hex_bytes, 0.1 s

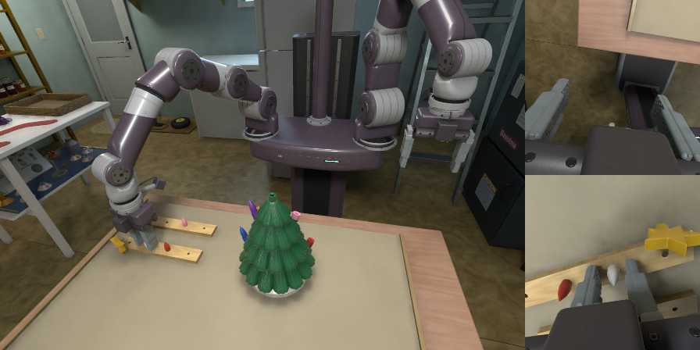R -342 512 481, 0 100 0, -91 0 40, 30. L 358 349 526, -1 100 0, -95 -1 30, 94. Base. Camera 1404, -4 56 83, 100 7 0

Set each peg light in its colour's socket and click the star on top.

802808804800800800ADD7FC8007FF800800800000800800800
